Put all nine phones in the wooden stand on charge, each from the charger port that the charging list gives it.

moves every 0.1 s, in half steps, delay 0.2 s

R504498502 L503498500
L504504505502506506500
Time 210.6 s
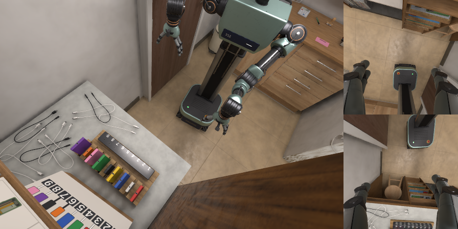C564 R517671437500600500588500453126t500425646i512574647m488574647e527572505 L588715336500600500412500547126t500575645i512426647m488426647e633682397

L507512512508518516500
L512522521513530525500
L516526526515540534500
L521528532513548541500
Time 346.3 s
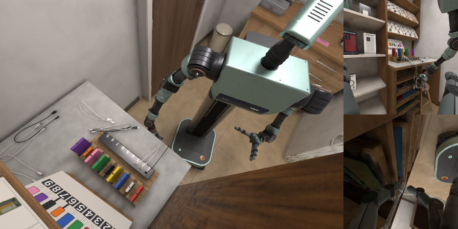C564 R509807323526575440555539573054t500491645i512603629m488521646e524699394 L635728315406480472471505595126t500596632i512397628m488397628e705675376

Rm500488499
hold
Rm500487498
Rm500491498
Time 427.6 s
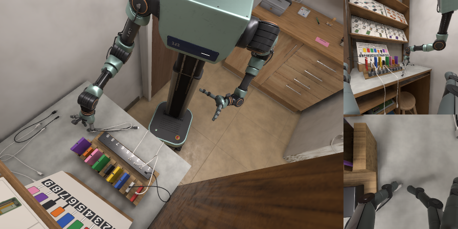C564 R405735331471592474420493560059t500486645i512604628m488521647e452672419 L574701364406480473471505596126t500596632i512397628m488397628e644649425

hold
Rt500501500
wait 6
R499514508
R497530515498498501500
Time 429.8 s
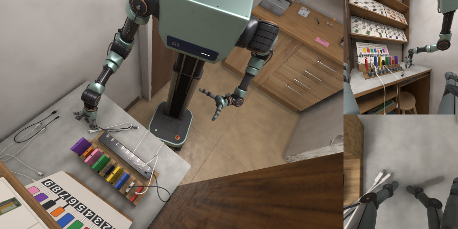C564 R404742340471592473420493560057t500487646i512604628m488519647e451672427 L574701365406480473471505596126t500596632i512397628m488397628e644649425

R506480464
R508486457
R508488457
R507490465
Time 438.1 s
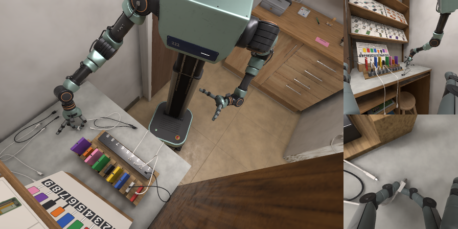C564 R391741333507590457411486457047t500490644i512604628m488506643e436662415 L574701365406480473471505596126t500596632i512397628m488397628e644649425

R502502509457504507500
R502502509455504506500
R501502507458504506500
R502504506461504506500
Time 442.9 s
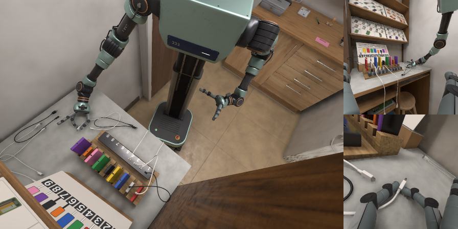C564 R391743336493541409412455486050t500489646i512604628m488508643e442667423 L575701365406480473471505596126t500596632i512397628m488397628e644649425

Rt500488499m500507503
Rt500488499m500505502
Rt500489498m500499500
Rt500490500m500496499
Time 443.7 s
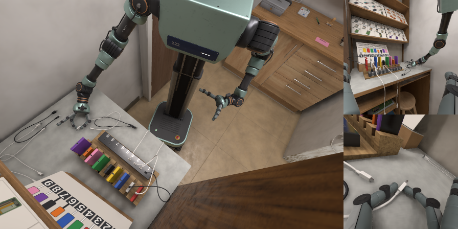C564 R390744335493541409412455486055t500486640i512604628m488513645e442667423 L574701365406480473471505596126t500596632i512397628m488397628e644649425

hold
R503506500498502501500
R501504502497504500500
R501502502497504500500
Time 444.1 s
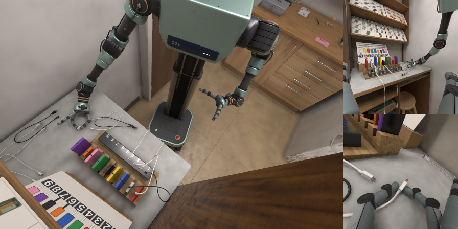C564 R391744335493541409412455486053t500488643i512604628m488512645e442667423 L575701365406480473471505596126t500596632i512397628m488397628e644649425

R501500502496504501500t500493503
R501498502496506501500
R500498503496506501500t500494504
R501498502
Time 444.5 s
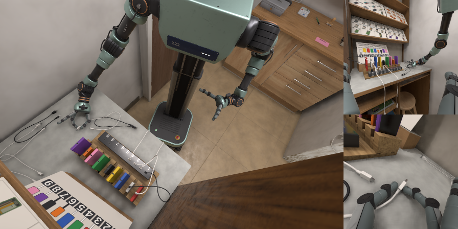C564 R391743336491539408412454490054t500486644i512604628m488512645e443667424 L574701365406480473471505596126t500596632i512397628m488397628e644649425

Rt500496503
hold
Rt500496503
hold
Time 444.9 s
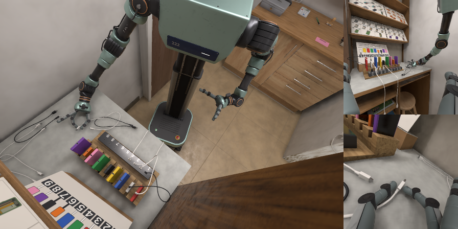C564 R390743336487536408412454494058t500483647i512604628m488512645e444668426 L574701365406480473471505596126t500596632i512397628m488397628e644649425

Rt500501498m500489497
Rt500503497m500482491
Rt500505495m500483491
Rt500508494m500483490
Rt500511493m500484489
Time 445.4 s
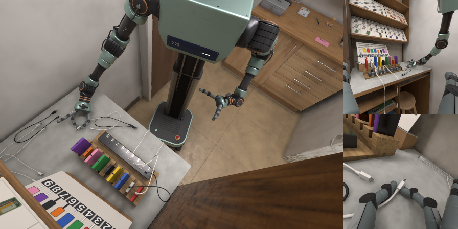C564 R390743336487536408412454494052t500484647i512604628m488504642e444668426 L574701365406480473471505596126t500596632i512397628m488397628e644649425

Rt500515492m500484489
Rt500520492
Rt500521492
Rt500521491
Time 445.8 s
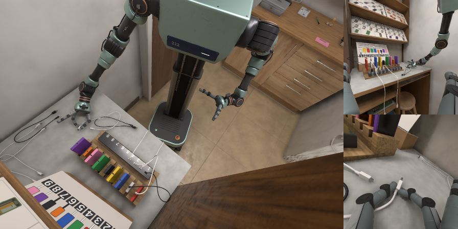C564 R390743336487537408412454494050t500484644i512604628m488501640e444668426 L574701365406480473471505596126t500596632i512397628m488397628e644649425

Rt500523489
hold
hold
hold
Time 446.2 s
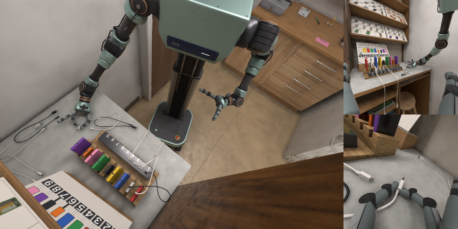C564 R390743336488537408412454494048t500488645i512604628m488504641e444668425 L574701365406480473471505596126t500596632i512397628m488397628e644649425

hold
hold
R502498499
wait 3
R494478502
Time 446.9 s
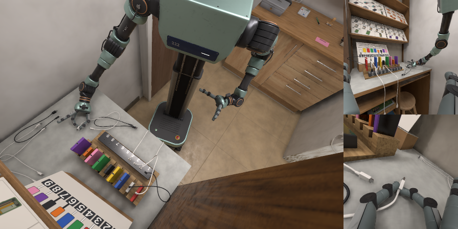C564 R390743336488537408412454494047t500490645i512604628m488505641e444668425 L574701365406480473471505596126t500596632i512397628m488397628e644649425

R487456500500496500500
R490428491500486500500
R498406478502476499500
R504396468507462496500
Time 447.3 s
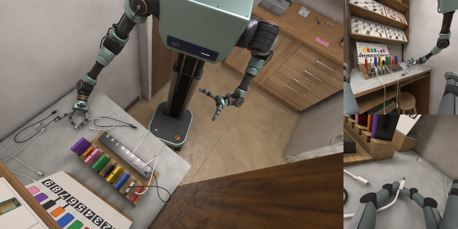C564 R389737336490537408412454491047t500490645i512604628m488505641e442666429 L574701365406480473471505596126t500596632i512397628m488397628e644649425

R505396462515452496500
R497396466529452497500
R487396475538456499500
R477390482540464501500
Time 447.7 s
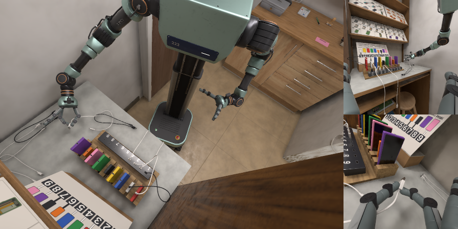C564 R390717330513542410416456467047t500490645i512604628m488505641e432657433 L574701365406480473471505596126t500596632i512397628m488397628e644649425

R473390489535476505500
R475390489528486508500
R480390488522490511500
R484388487516494513500
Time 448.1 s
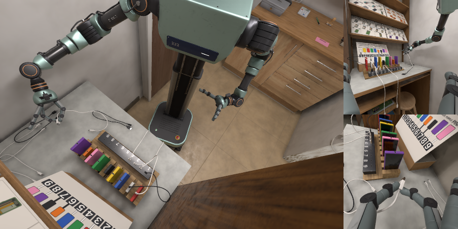C564 R385692326534566433430471435047t500490645i512604628m488505641e420646423 L574701364406480473471505596126t500596632i512397628m488397628e644649425

R488386486512496514500
R493386488509498514500
R495386491506500513500
R501390494504500515500
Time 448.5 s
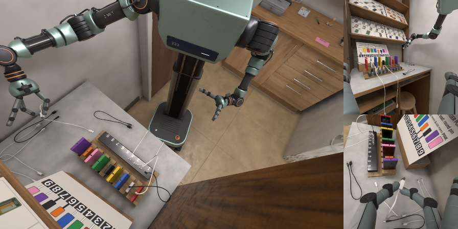C564 R381668323530577443435472429047t500490645i512604628m488505641e415637417 L574701365406480473471505596126t500596632i512397628m488397628e644649425

R503388497503500516500
R506390501499502514500
R510386502497504515500
R514390507497504515500
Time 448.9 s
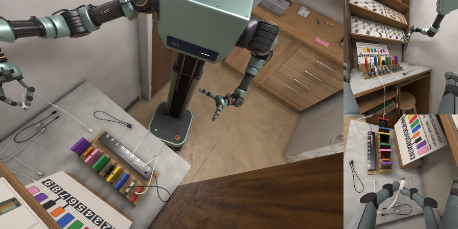C564 R380644322520581445438467428047t500490645i512604628m488505641e412630413 L574701364406480473471505596126t500596632i512397628m488397628e644649425

R519390510494504515500
R523388512493504514500
R527390517493504514500
R531394521490506513500
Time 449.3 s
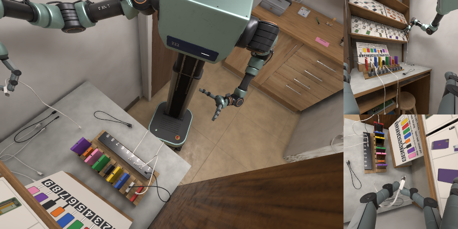C564 R383621323509581442440458432047t500490645i512604628m488505641e409623411 L574701364406480473471505596126t500596632i512397628m488397628e644649425

R536398525489506512500
R543400527488506510500
R548402530486506509500
R554410531487504506500
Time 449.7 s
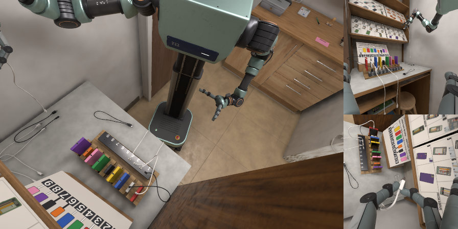C564 R389598327499577436442448438047t500490644i512604628m488505641e408616410 L574701364406480473471505596126t500596632i512397628m488397628e644649425

R558422530487502503500
R550442523489500499500
R537462516493500498500
R520482509
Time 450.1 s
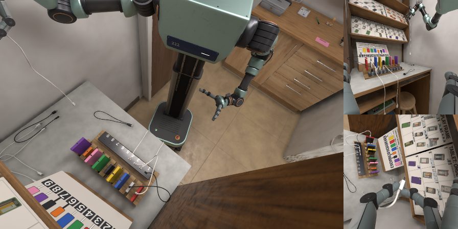C564 R400580333493570429442439445047t500490645i512604628m488505641e406610410 L574701365406480473471505596126t500596632i512397628m488397628e644649425

R508494501499500498500
hold
hold
hold
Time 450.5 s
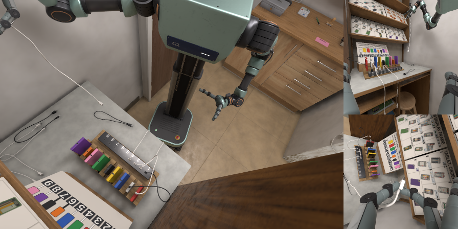C564 R404576335494569428441439447047t500490645i512604628m488505641e406608409 L574701365406480473471505596126t500596632i512397628m488397628e644649425

R503498503
hold
hold
hold
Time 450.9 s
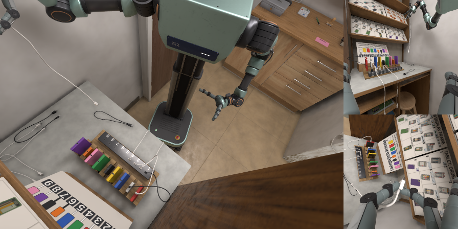C564 R404577335494569428441439447047t500490645i512604628m488505641e406608409 L574701365406480473471505596126t500596632i512397628m488397628e644649425

hold
hold
R524486506497498497500
R547472513494496492500
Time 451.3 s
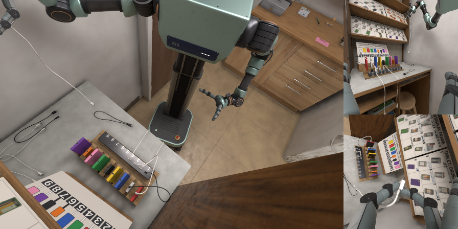C564 R404577335494569428441439447047t500490645i512604628m488505641e406608410 L574701365406480473471505596126t500596632i512397628m488397628e644649425

R574466517491494489500
R596466519490490482500
R612472519492486475500
R616480518497482471500
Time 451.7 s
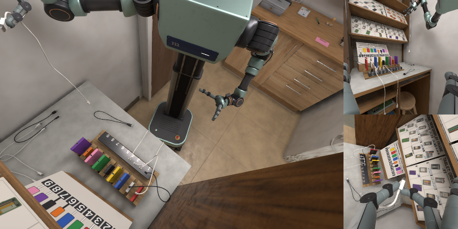C564 R416571337501565424439440448047t500490644i512604628m488505641e406607409 L574701365406480473471505596126t500596632i512397628m488397628e644649425

R618490517501480470500
R616498518503478469500
R619502521507476468500
R618504529513474469500
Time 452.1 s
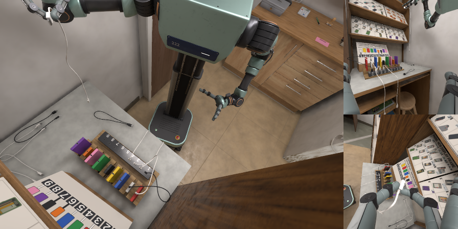C564 R438568340521562424435450442047t500490644i512604628m488505641e407606405 L574701365406480473471505596126t500596632i512397628m488397628e644649425

R615508535516474469500
R613514542520474471500
R606520550525474471500
R603524555531472472500
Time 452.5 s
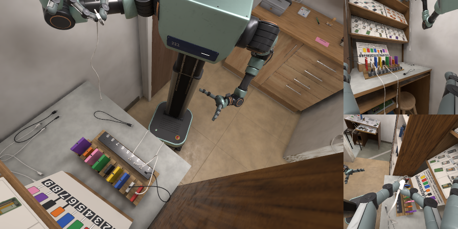C564 R466570347550559437438473426047t500490644i512604628m488505641e408607398 L574701364406480473471505596126t500596632i512397628m488397628e644649425

R594530560536472475500
R588538565542472475500
R578550565552472475500
R566560564560472476500
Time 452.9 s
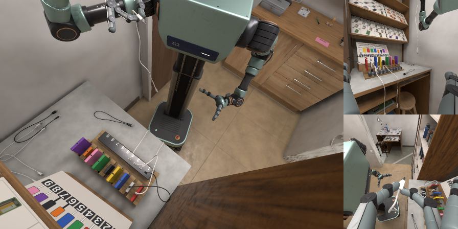C564 R486575358570559460450500413047t500490644i512604628m488505641e413612388 L574701365406480473471505596126t500596632i512397628m488397628e644649425

R547572547563476479500
R529582525563482482500
R512588505558490483500
R502592493551496486500
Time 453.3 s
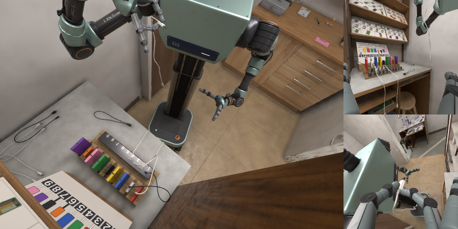C564 R501590372585553503472549417047t500490644i512604628m488505641e421628382 L574701364406480473471505596126t500596632i512397628m488397628e644649425

R498600486545502489500
R496606483542508491500
R496612483539512494500
R496620485537514498500
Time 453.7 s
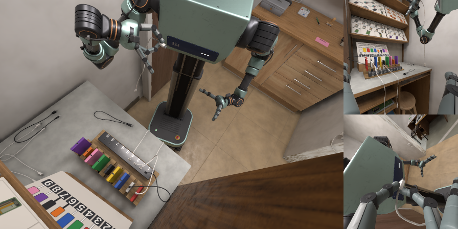C564 R502611370590537522482579442047t500490644i512604628m488505641e433654394 L574701364406480473471505596126t500596632i512397628m488397628e644649425

R494618489533516502500
R492620491529518504500
R491620489528518508500
R488618489526520512500
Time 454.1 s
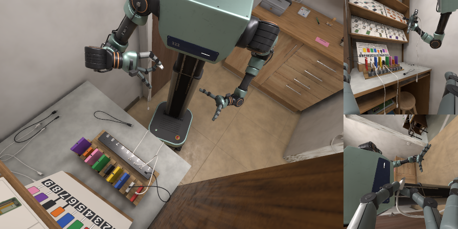C564 R501633367593529522480591465047t500490644i512604628m488505641e443667415 L574701365406480473471505596126t500596632i512397628m488397628e644649425

R483614486521522516500
R477616482518522519500
R472612479515522521500
R467610476515524524500
